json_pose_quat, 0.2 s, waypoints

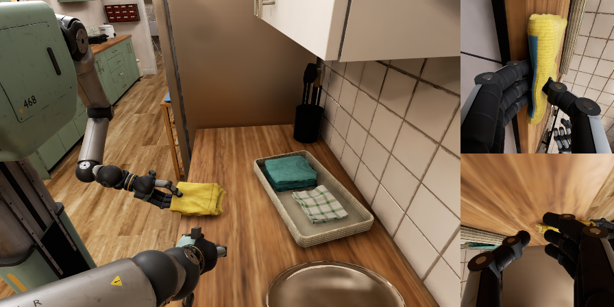R 452 -139 992, 10 71 -70, -99 14 0, 17, tips 0 -18 145, 23 16 147, 0 16 146, -23 16 147. L 330 115 932, 92 -10 -37, 37 -3 93, 3, tips 0 12 145, 23 -9 147, 0 -9 147, -23 -10 147. Base. Camera 524 -529 1524, 0 84 -55, 100 -3 -4
{"right": {"position": [0.452, -0.139, 0.992], "rotation": [0.293, -0.604, 0.696, 0.254], "gripper": 0.017, "thumb": [0.000, -0.018, 0.145], "index": [0.023, 0.016, 0.147], "middle": [0.000, 0.016, 0.146], "ring": [-0.023, 0.016, 0.147]}, "left": {"position": [0.330, 0.115, 0.932], "rotation": [0.420, 0.613, 0.556, 0.373], "gripper": 0.003, "thumb": [0.000, 0.012, 0.145], "index": [0.023, -0.009, 0.147], "middle": [0.000, -0.009, 0.147], "ring": [-0.023, -0.010, 0.147]}, "base": [0.000, 0.000, 0.000]}

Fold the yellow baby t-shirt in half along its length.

{"right": {"rotation": [0.293, -0.608, 0.694, 0.251], "gripper": 0.016, "ring": [-0.023, 0.016, 0.146]}, "left": {"position": [0.329, 0.116, 0.931], "rotation": [0.417, 0.615, 0.558, 0.369], "gripper": 0.000, "thumb": [0.000, 0.006, 0.145], "index": [0.023, -0.003, 0.147], "middle": [0.000, -0.002, 0.147], "ring": [-0.023, -0.005, 0.147]}, "base": [0.001, 0.000, 0.000]}
